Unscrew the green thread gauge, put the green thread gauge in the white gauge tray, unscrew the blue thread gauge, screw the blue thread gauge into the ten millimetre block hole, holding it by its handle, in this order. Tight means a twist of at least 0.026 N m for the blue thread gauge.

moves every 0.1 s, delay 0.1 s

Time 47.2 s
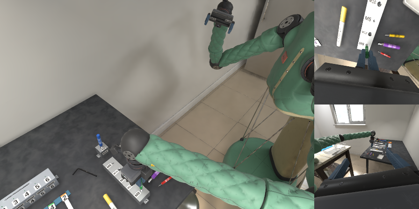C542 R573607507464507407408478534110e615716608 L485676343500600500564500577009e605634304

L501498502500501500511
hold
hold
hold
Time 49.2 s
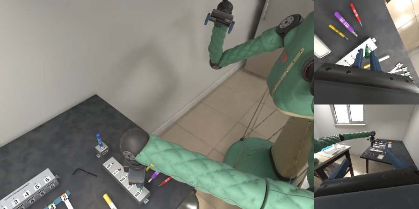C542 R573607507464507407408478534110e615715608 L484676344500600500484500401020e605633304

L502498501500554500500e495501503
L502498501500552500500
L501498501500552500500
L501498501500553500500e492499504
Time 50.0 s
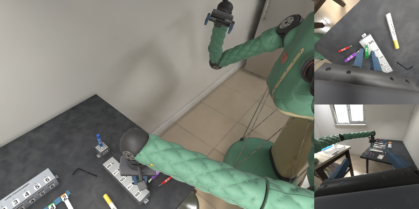C542 R573607507464507407408478534110e614716608 L484676343500600500400500505020e605632304

L502498501500509501500
L502498501500504500500
L501498501
hold
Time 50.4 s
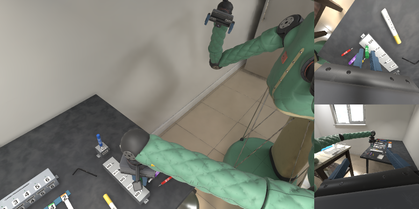C542 R573607507464507407408478534110e614716608 L485676344500600500402500518020e605632304

L501498501499500500488
hold
hold
L501497500
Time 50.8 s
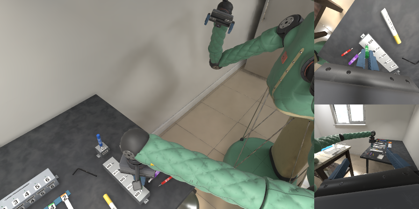C542 R573607507464507407408478534110e614716608 L485676344500600500402500518009e605632304

L501497500500496500500
L501497500500477500497
L501497500500456500500
L501497500500447500500e495499503
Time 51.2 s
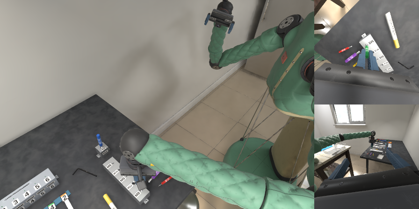C542 R573607507464507407408478534110e614716608 L484676344500600500400500495009e605632304

L501497501500445500500
L502497501500445500500
L502497501500445500500
L502497501500446500500
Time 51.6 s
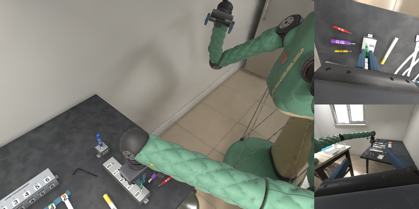C542 R573607507464507407408478534110e614716608 L484676344500600500429500430009e605632304

L502497501500444500500e493502504
L502497501500445500500
L502497501500447500500
L502497501500446500500e493502504
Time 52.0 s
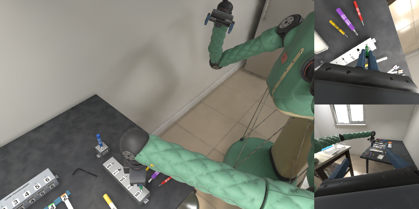C542 R573607507464507407408478534110e615715608 L484676343500600500503500400009e605633304

L502497502500445500500
L502497502500446500500
L502497502500444500500
L502497502500445500500e493502504
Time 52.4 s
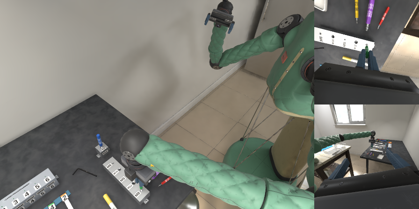C542 R573607507464507407408478534110e615715608 L484676343500600500582500442009e605633304

L502497502500446500500
L501497502500446500500
L501497502500447500500e493501504
L501496502501457500500
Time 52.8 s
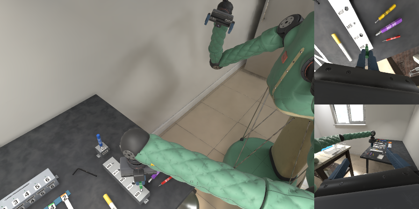C542 R573607507464507407408478534110e615715608 L485675343500600499598500520009e605634304

L501495502501470500500
L501497501500484500500
hold
L502498501500499500500
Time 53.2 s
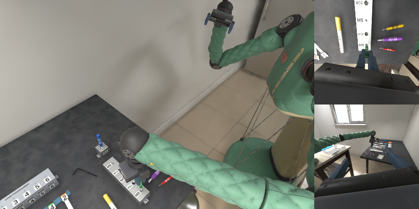C542 R573607507464507407408478534110e615716608 L484675344500600500583500556009e604633304

L502498501
hold
L501497501
L501494501
L501489501500501501500
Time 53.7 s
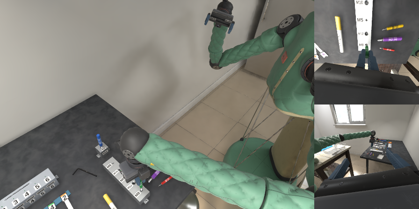C542 R573607507464507407408478534110e614715608 L485675344500600500583500556009e605633304

L501481503499505502500
L500476505498510502500
L499478511497521504500
L497484516495531507500
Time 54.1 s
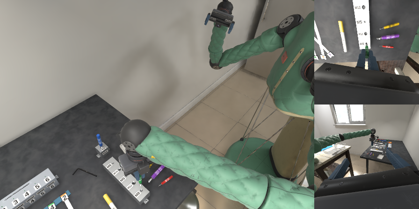C542 R573607507464507407408478534110e615715608 L484667345497600498589503546009e604632304

L497489518492538508500e496497502
L497493519490541507500e496496502
L496496520488542507500
L496497521486542507500
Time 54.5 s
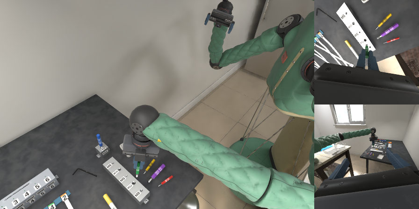C542 R573607507464507407408478534110e615715608 L482664353483598492598516489009e605630304

L496497521485542505500
L497498521483541504500
L497498521482540503500e493500504
L497498521480540501500e491498505
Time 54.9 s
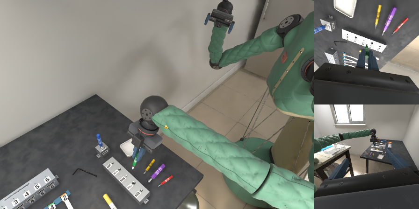C542 R573607507464507407408478534110e614715608 L481664362468593484570512430009e605631304

L497499521479539499500e488499507
L497500522477540498500e488501507
L497499521477538497500e488500507
L498500521476537495500e485498509
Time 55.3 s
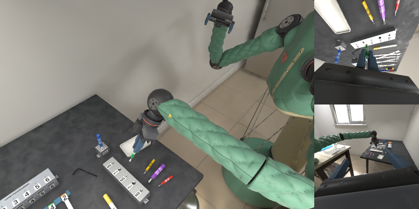C542 R573607507464507407408478534110e615715608 L479664370457587477519483403009e602629305

L498500521474537493500
L498501521474536492500
L498501521473535491500
L499502520473534490500
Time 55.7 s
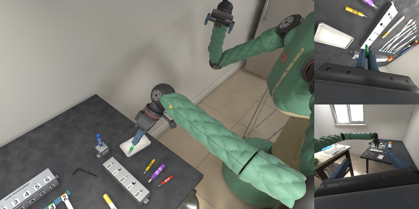C542 R573607507464507407408478534110e614715608 L478665379450581470465449421009e597628309

L499501521473533489500
L499502521473533488500e480492514
L499503519472533486500
L499503519472533485500
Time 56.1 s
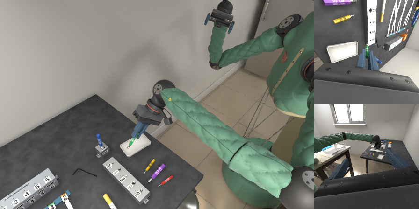C542 R573607507464507407408478534110e614715608 L477667388446576463427436474009e591626313

L499506518472532485500
L499508517473531485500
L499509515474530484500
L500510513476528484500e486492512
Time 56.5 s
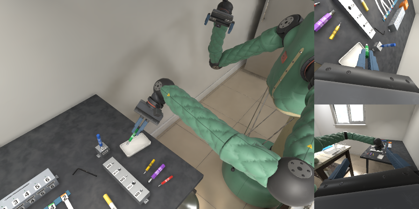C542 R573607507464507407408478534110e614715608 L476670395444572458417457536009e585623318

L501511511480524486500
L501509508484521488500
L501508506487517490500
L500505505490513492500
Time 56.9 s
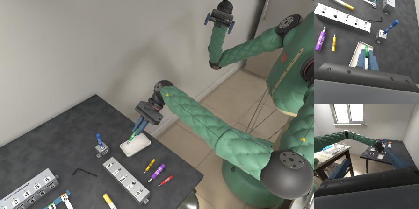C542 R573607507464507407408478534110e614715608 L476676399443571457431488571009e582620321

L501503504493509494500
L501501502496505497500
hold
hold
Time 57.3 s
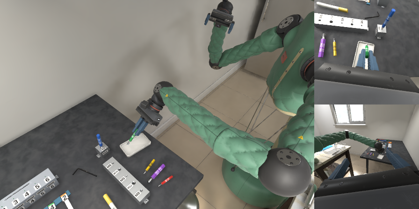C542 R573607507464507407408478534110e614715608 L475678400444571457439500580009e581620322

L501498501500500500500
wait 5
L501501500
L501505500
L500511500
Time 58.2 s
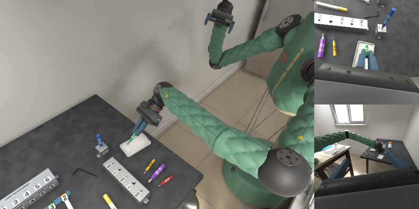C542 R573607507464507407408478534110e614715608 L475679400444571458440500580009e580620322

L500514500
L500512500
L501509500
L503506502
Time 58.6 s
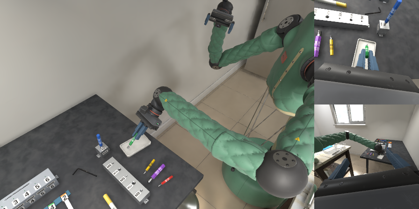C542 R573607507464507407408478534110e614715608 L475685399444571458440500580009e580622322

L505504504e495502504
Re502503496 L506505505e494501505
L507509505
L507512505
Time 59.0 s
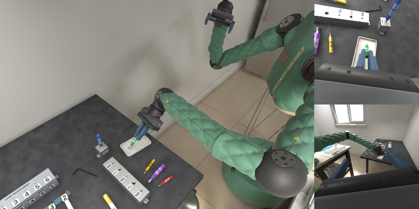C542 R573606507464507407409478534110e615715607 L476686400443570457440500580009e580622323

L505512504500500499506
L505513503
L504513502
L503508502
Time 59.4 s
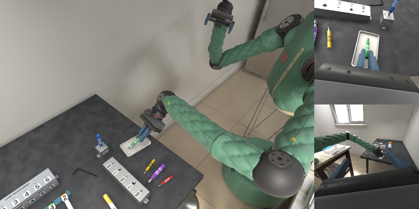C542 R573607507464507407408478534110e614716607 L479692402443570457440500580010e579624324

L502505502501500499510
hold
hold
hold
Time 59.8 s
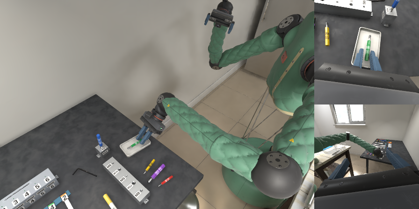C542 R573607507464507407408478534110e614716607 L479695402444571457440500580020e579626324

L502498501
hold
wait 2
L502494501500500500506
L501489501
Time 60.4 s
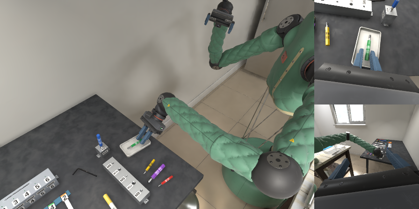C542 R573607507464507407408478534110e614716607 L479694402444571458440500580020e579626324

L500480500
L498472500501501499500
Re501501499 L492464498503503496500e500486500
L484459496506505493500e500483501
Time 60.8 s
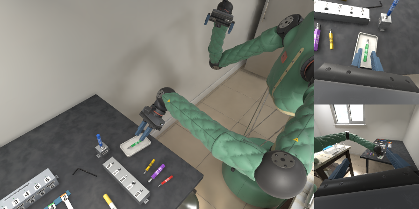C542 R573607507464507407408478534110e614716607 L478686402444572459441500581026e580623323

L477457494509507490500
L471457492511510487500
L468459491512511486500
L466463490513511485500
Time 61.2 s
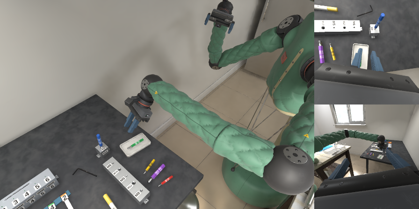C542 R573607507464507407408478534110e613716607 L467668399454585476451498587026e581616322

L464473489512511483500
L463484489509510481500
L467495489506509481500e463498539
L473502490503507483500e466498540
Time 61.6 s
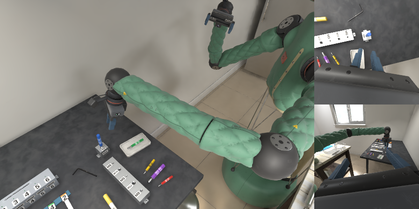C542 R573607507464507407408478534110e614716607 L450659394477597496464495593026e574613330

L481504492502505486500
L486505494501504489500
L491503495500502493500
L495501497500501495500
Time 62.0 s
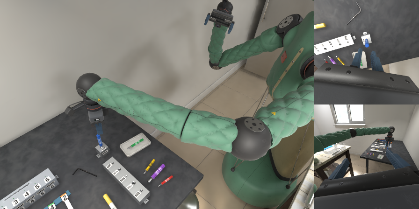C542 R573607507464507407408478534110e614715607 L442662391497600500470499596026e563612343

hold
L501498501
hold
hold
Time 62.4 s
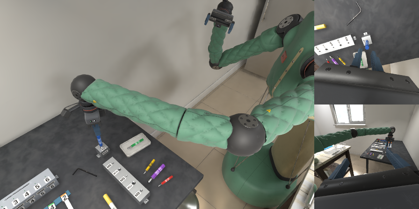C542 R573607507464507407408478534110e614715607 L441662390500600500471500596026e561613346

L501498501
hold
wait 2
L500501501
L498506500
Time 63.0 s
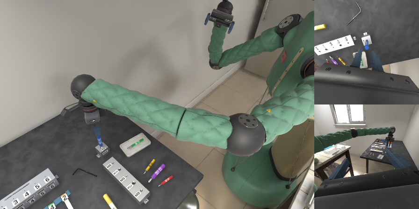C542 R573607507464507407408478534110e614715607 L440662390500600500471500596026e560613347

L499513500500501500500
L500518500
L501521500
L501519500
